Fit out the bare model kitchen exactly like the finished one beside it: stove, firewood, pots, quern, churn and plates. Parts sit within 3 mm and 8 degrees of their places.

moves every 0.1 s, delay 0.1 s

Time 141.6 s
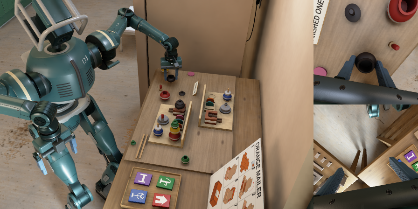C541 R415713424501600500568499573110e343643434 L518763606500600500400500492049e462691649

L529488453500496500500e549505480
L529489453500496500500e547504477
L529489453500495500500
L529489452500495499500
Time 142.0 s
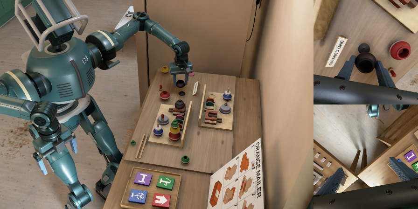C541 R415713424501600500568499573110e343643434 L530758585500600500401500486049e483693638

L528490453500496499500
L529491453500496500500
L529492454499496500500
L529493453499496499500
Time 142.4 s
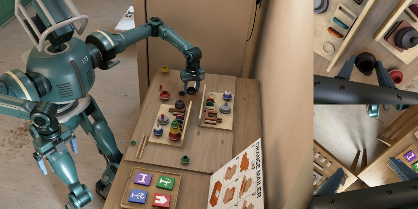C541 R415713424501600500568499573110e343643434 L543753564499600500402499479049e500694621

L528494453500496499500e530498455
L528496453500496499500e527497452
L527500456500496499500e521500452
L524505461500496500500e517502454
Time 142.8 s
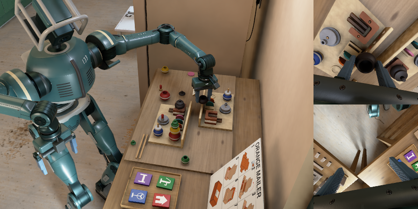C541 R415713424501600500568499573110e343643434 L555751543500600500404500473049e511694600

L516510475
L509512487500499499500
L504509496
hold
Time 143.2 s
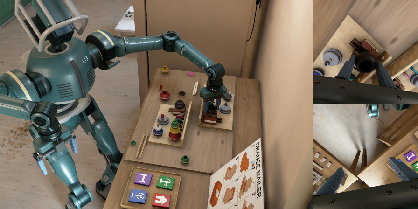C541 R415713424501600500568499573110e343643434 L561755533500600501405500469049e514695591

L500500500
hold
L500500500
L501503500
L501506500499499500500
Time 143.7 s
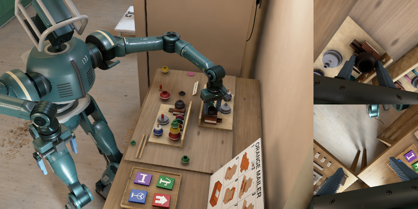C541 R415713424501600500568499573110e343643434 L561756533500600500405500469049e514695591

L500507500
L500506501
L500504500
hold
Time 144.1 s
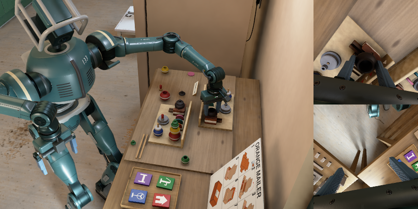C541 R415713424501600500568499573110e343643434 L561759533500600500405500469049e514696591

hold
hold
L500499500500500500513
hold
hold
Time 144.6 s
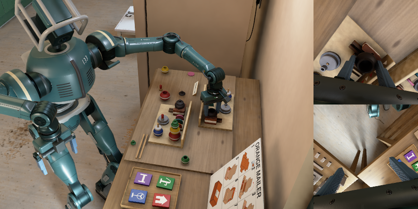C541 R415713424501600500568499573110e343643434 L561759533500600500405500469054e514696591

hold
hold
hold
L500491500
L499482502
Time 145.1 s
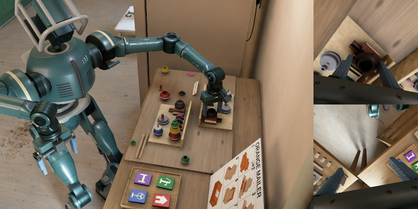C541 R415713424501600500568499573110e343643434 L561757533500600500405500469062e514696591

L493481511
L486486523
L478495539
L471503549
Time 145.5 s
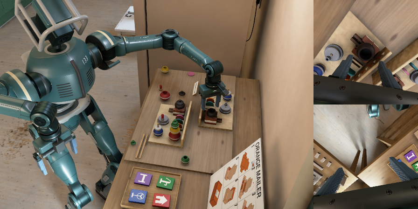C541 R415713424501600500568499573110e343643434 L557751540501600500405500469062e510694603

L467507554
L466508555
L466510555
L467512554501501501500
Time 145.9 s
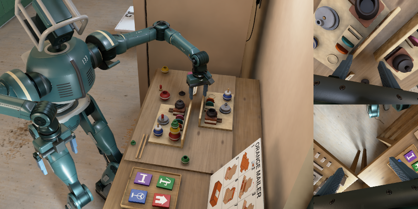C541 R415713424501600500568499573110e343643434 L543754564501600499405501469062e496694627

L470515550
L473517544e463498530
L482517530e475500519
L490515516e487500509
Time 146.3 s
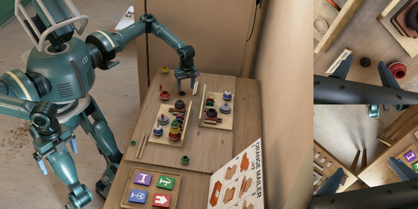C541 R415713424501600500568499573110e343643434 L531761585500600500405500469062e480693640

L496509506
hold
hold
L500505502501500501466
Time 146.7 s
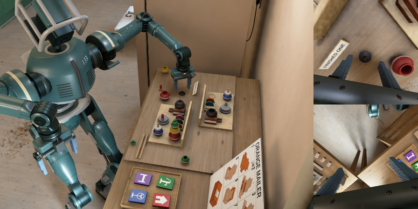C541 R415713424501600500568499573110e343643434 L529764587500600500405500469062e479693641

L500510503
L500512502
L500511500
L500506500
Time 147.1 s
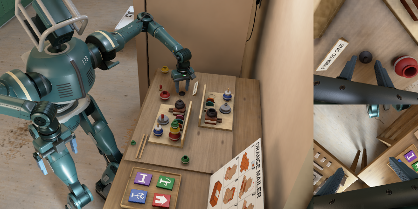C541 R415713424501600500568499573110e343643434 L529769588499600501405499469030e480693640

hold
hold
hold
L500500500500500500472
hold
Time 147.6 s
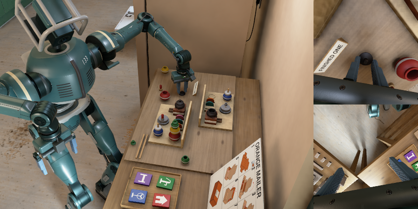C541 R415713424501600500568499573110e343643434 L529769588499600501405500469028e480693640

hold
hold
hold
hold
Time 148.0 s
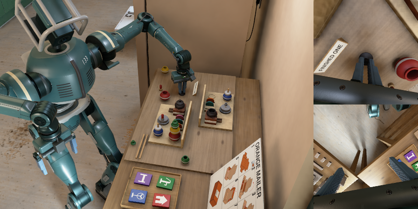C541 R415713424501600500568499573110e343643434 L529769588499600501405500469010e480692640

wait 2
L502491498
L504482494
L512478481
L520478466
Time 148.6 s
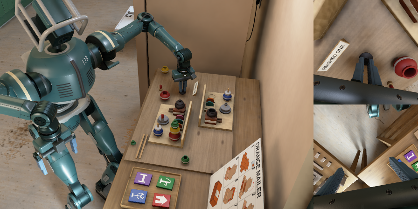C541 R415713424501600500568499573110e343643434 L532763584499600501405500469010e483693638

L526478456
L527480454
L528480452
L529481452499500499500e534498459
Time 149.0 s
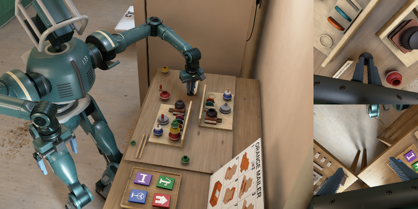C541 R415713424501600500568499573110e343643434 L541755567499600501405499469010e499694623

L530482451e531495456
L529484452e528495453
L528488453e523497452
Re500500501 L525493458e517497455
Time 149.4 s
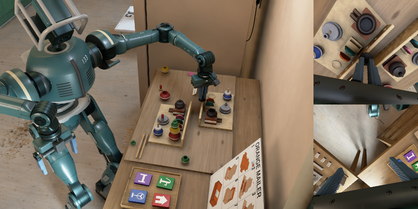C541 R415713424501600500568499573110e343642434 L554747545499600501405499469010e510692602

L519500469499500499500
L511506483
L505506493
hold
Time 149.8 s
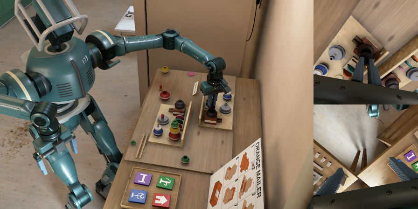C541 R415713424501600500568499573110e343642434 L561747533500600500405500469010e514693591

hold
hold
L500504501499499499500
L500508501
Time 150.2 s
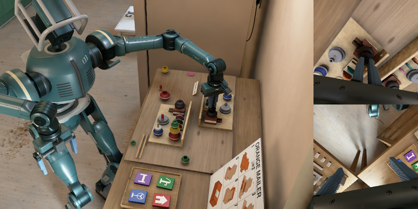C541 R415713424501600500568499573110e343642434 L561748533501600499405500469010e513693592

L500509501499499499500
L500507500
L500504500
hold
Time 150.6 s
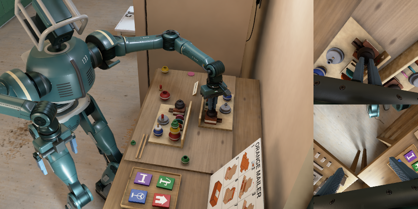C541 R415713424501600500568499573110e343642434 L561751534501600498405501468010e513694593

hold
L500501500500500500517
hold
hold
hold
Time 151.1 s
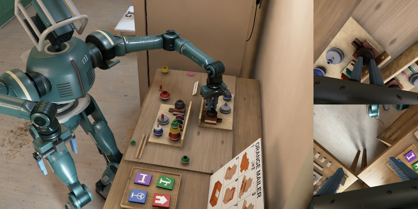C541 R415713424501600500568499573110e343642434 L561752534501600498405501468026e513694593

hold
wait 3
L500491500
L498484503
L487484513
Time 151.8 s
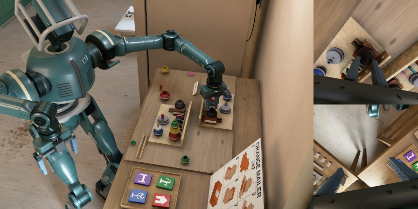C541 R415713424501600500568499573110e343642434 L561749534502600498405501468027e513693594

L475490526
L466497536
L461503541
L458507543501501501500
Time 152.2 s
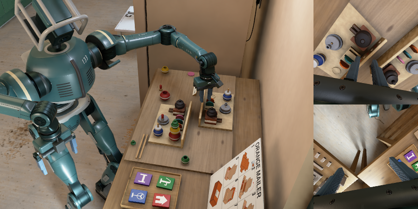C541 R415713424501600500568499573110e343642434 L547746548502600498405501468027e506693612

L458509543
L458510543
L458511543
L459511542501500501500e458501537
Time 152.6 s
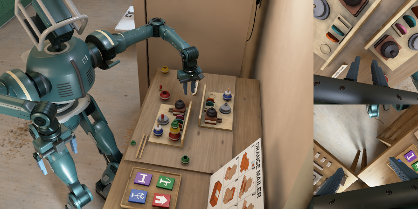C541 R415713424501600500568499573110e343642434 L529750568502600499405501469027e490693632

L459512542e453502535
L459513543e448501532
L460513542500501501500e445498527
L463513538e447497520
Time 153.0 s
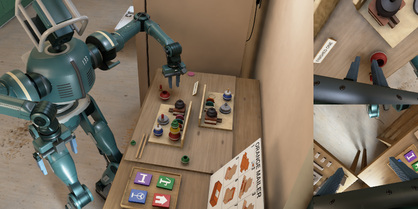C541 R415713424501600500568499573110e343643434 L514755584501600499405501469027e467693647

L469512532501500501500e455496513
L477511523
L486509514
L494505506
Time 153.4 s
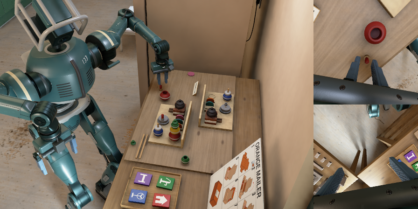C541 R415713424501600500568499573110e343643434 L501760596500600500405500469027e452691651

L499502502
hold
L500500500
L500501500
L500507501500500501500
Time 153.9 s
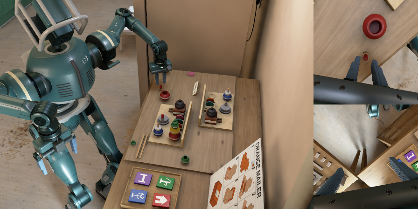C541 R415713424501600500568499573110e343643434 L501761597500600500405500469027e451691651

L499513501
L499516501
L500515501
L500509500
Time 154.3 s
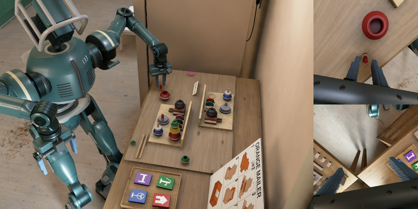C541 R415713424501600500568499573110e343643434 L500767598499600500405499469027e453690651

hold
hold
hold
L500500500500500500473
hold
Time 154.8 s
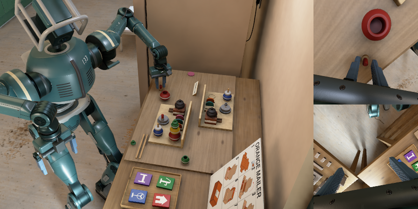C541 R415713424501600500568499573110e343643434 L500768598499600500405499469021e453690651

hold
hold
hold
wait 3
L501492500e498502500
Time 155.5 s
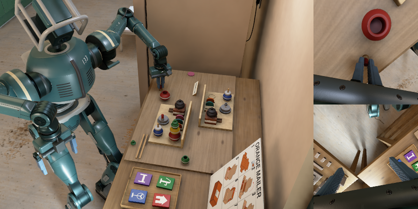C541 R415713424501600500568499573110e343643434 L500768598499600500405499469011e453690651

L504483498e500504499
L515480492e514503496
L529481485e532505492
L540483479e544507488
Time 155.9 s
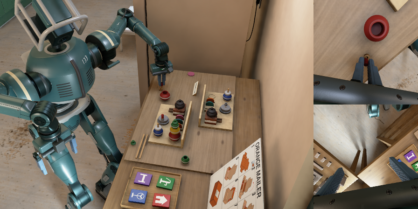C541 R415713424501600500568499573110e343642434 L505761595499600500405499469011e459692650

L545486476
L547488475
L547489476
L548490476
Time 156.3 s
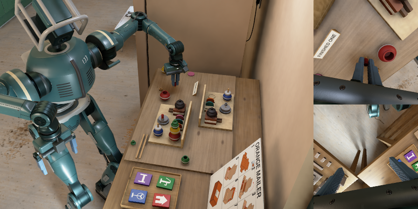C541 R415713424501600500568499573110e343642434 L525755585499600500405499469011e480693640

L548491475
L548492475
L548493475
L548493475
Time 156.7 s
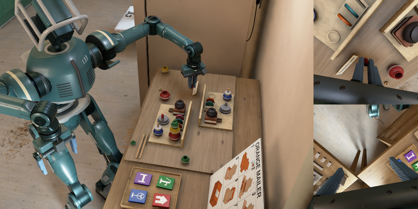C541 R415713424501600500568499573110e343642434 L546751573499600500405499469011e497693625

L549494475
L549496475e529498455
L548499475e526497452
L546503477500500498500e522500449
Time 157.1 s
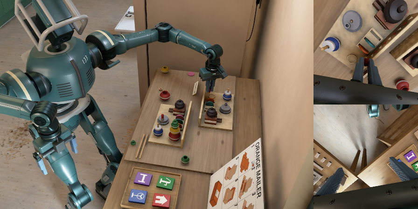C541 R415713424501600500568499573110e343642434 L567749562498600500405498469011e510693604

L539508481e517502451
L527511487
L515512494500500499500
L506509500
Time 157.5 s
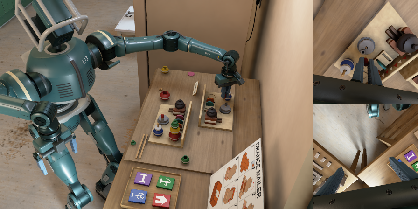C541 R415713424501600500568499573110e343643434 L581752554499600500405499469011e514694587

hold
hold
hold
L501502500
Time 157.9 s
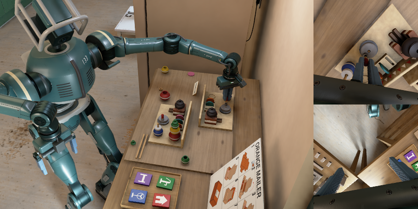C541 R415713424501600500568499573110e343643434 L582754554500600500405500469011e514695587

L501504500501499501500
hold
hold
hold
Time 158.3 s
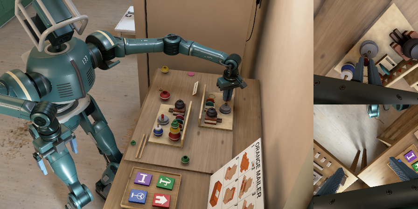C541 R415713424501600500568499573110e343643434 L582755554499600501405499468011e515695585

L500503500
L500507500
L500509500
L500508500
hold
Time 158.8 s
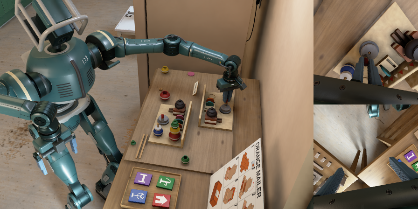C541 R415713424501600500568499573110e343643434 L582758554499600501405499468011e515697585

hold
hold
L500501500500500500516
hold
